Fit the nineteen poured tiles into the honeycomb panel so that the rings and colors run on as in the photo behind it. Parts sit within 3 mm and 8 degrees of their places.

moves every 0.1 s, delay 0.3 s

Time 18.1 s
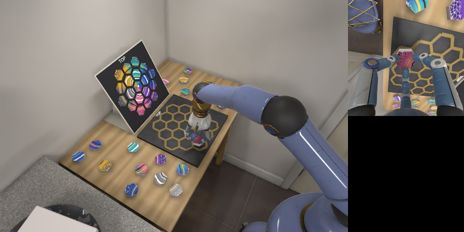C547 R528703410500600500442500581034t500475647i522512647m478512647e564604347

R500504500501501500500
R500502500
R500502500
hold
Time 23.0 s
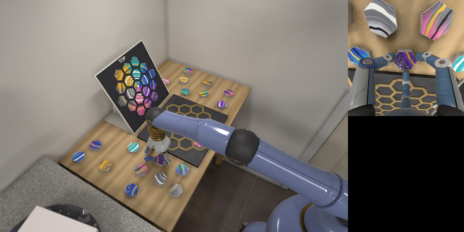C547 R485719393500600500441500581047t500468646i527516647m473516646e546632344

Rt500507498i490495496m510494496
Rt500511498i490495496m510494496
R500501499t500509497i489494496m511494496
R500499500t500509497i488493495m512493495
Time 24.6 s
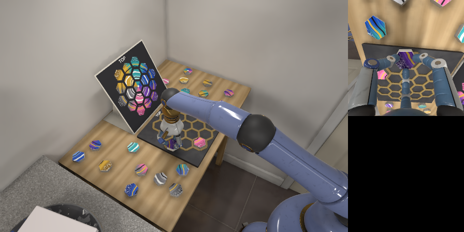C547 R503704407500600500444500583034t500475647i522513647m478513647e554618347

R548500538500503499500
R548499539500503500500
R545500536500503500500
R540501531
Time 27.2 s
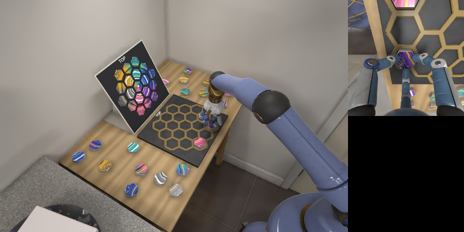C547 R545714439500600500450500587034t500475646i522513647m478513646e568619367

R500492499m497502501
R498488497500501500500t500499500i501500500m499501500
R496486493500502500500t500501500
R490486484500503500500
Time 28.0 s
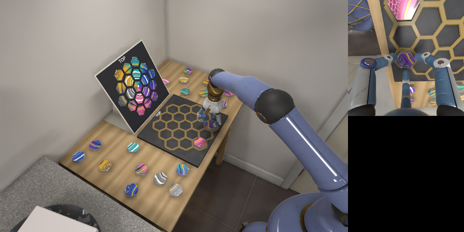C547 R541707433499600501455499589045t500470647i526515647m474515646e567613361

R466499443500513500500
R465500442500513500500
R465500442499513500500
R467500446499512499500e488498463
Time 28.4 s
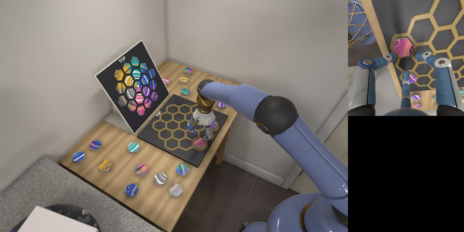C547 R526707408499600501473499596049t500467647i528516647m472516647e561607346

R471501452499511499500e488501467
R477509462499508500500
R483516472500506500500
R490514483
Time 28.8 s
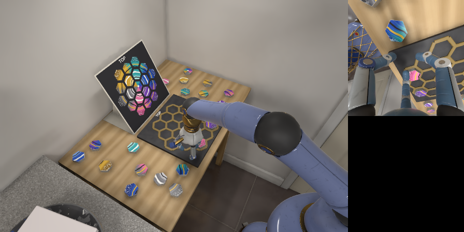C547 R513707387500600501489499599049t500467647i528516647m472516647e556605331

R494509491500502500500
hold
R499501499
hold
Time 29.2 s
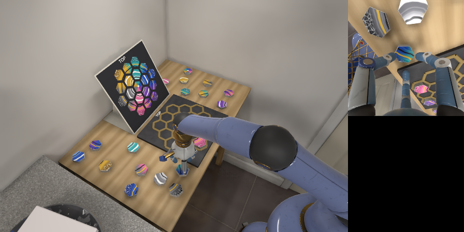C547 R509712381500600501494499600049t500467647i528516647m472516647e553608326

hold
hold
R501506500
R502511499499500500500
R501512499
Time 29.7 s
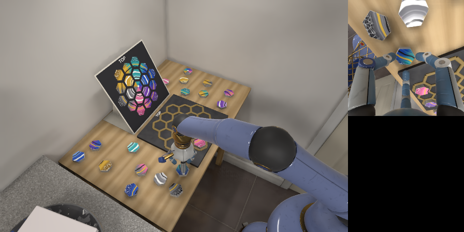C547 R508713380500600500494500600049t500467647i528516647m472516647e553608326

R500510500
R500508500
R500505500t500503500i497498500m502499500
Rt500508500i492496500m507496500
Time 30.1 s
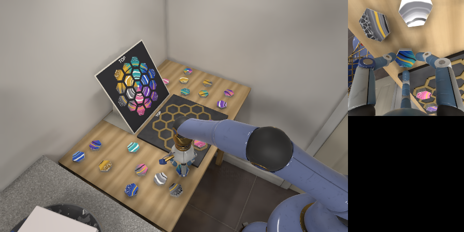C547 R509717380500600500494500600049t500467647i528516647m472516647e552610327

Rt500512500i489494500m510494500
Rt500504500i494497500m503498500
Rt500502498i495497497m505497497
Rt500507497i489494495m511494496
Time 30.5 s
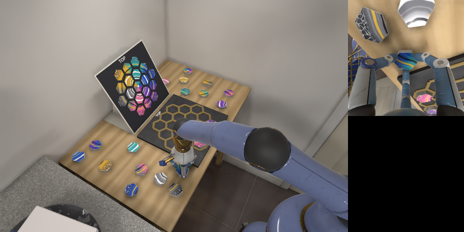C547 R509718380500600500494500600040t500473647i524514648m475514647e552610327

Ri488493495m511494496
R501500499t500509498i488493496m512493496
R500499499t500510497i487493495m513493495
R500495499t500511496i486492494m514492494
R501489500i485491493m515491493
R503483501
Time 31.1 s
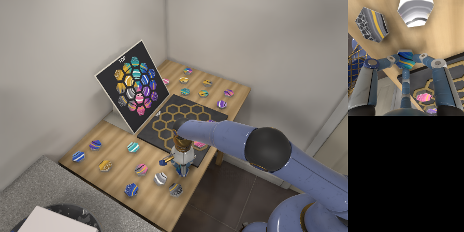C547 R509718380500600500494500600034t500475647i521512647m477513647e552610327

R507480502
R515482504
R525483506
R536476510
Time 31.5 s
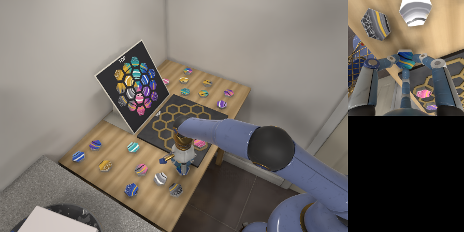C547 R509713380500600500494500600034t500475647i521512647m477513647e554606326

R545470512500499500500
R552478513
R555492513
R552499513
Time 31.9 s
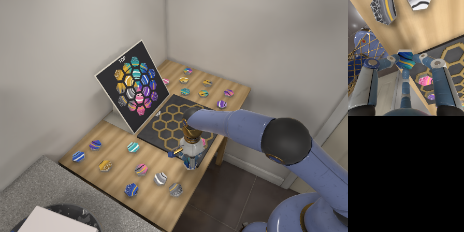C547 R524702384499600500494500600034t500475647i521512647m477513647e564596327

R546500512e516490506
R536501510e511494504
R527503507
R516504504
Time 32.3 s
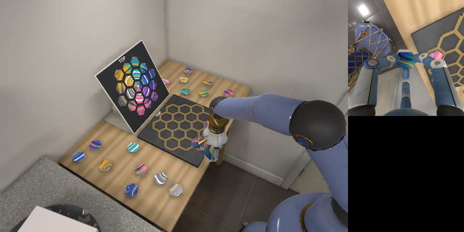C547 R543700388499600500493500600034t500475647i521512647m477513647e573589329

R509505502
R504503501
R502502501
hold
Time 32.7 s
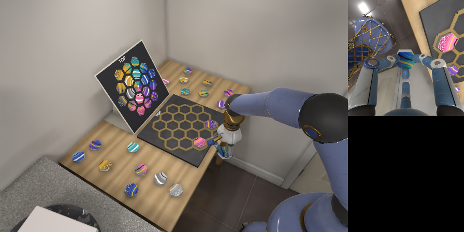C547 R553701391499600500493500600034t500475647i521512647m477513647e576588331

hold
hold
R500497500
R500491500e500491499
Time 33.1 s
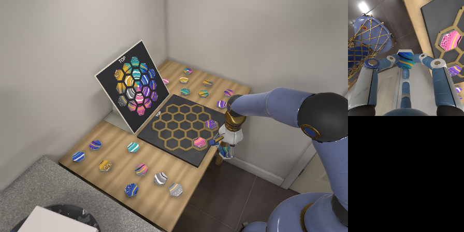C547 R554702391500600500493500600034t500475647i521512647m477513647e575588331

R500482500e500482500
R500477500e500477500
R500476500e501477499
R500478499e500478499
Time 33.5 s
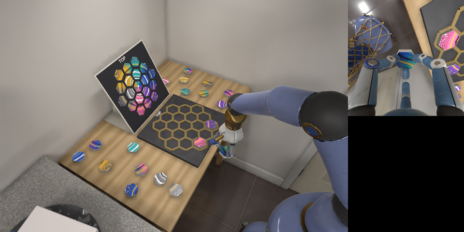C547 R554698391500600500493500600034t500475647i521512647m477513647e576585331

R500485500e498482501
R500494500
hold
hold
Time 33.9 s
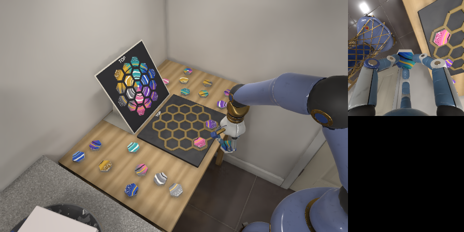C547 R554689391500600500493500600034t500475647i521512647m477513647e576576331

hold
hold
hold
B504497500
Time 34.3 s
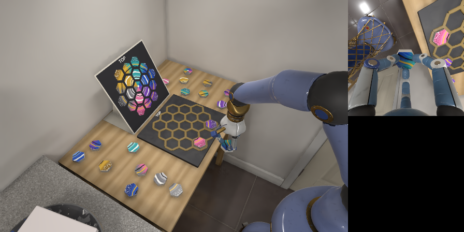C547 R554690391500600500493500600034t500475647i521512647m477513647e575576331

B509494500
B515490500
B520486500
B525482500
B530479500
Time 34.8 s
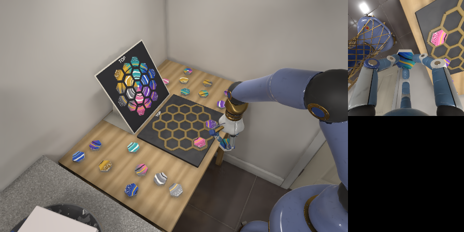C547 R551690394500600500493500600034t500475647i521512647m477513647e572576334

B535476500
B539473500
B542470500
B544469500
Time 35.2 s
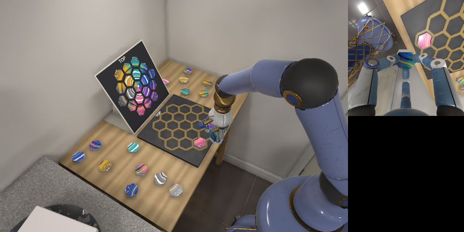C547 R540689404500600500493500600034t500475647i521512647m477513647e562576344

B546468500
B547467500
B547467500
B547467500
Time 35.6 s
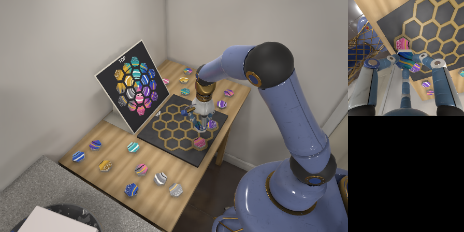C547 R525689420500600500493500600034t500475647i521512647m477513647e546576360

B547467500
B545469500
B542471500
B539473500
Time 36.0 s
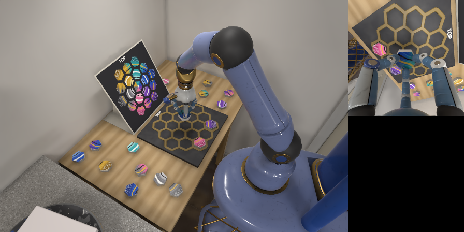C547 R508690437500600500493500600034t500475647i521512647m477513647e529576377

B535475500
B530479500
B526482501
B521486500
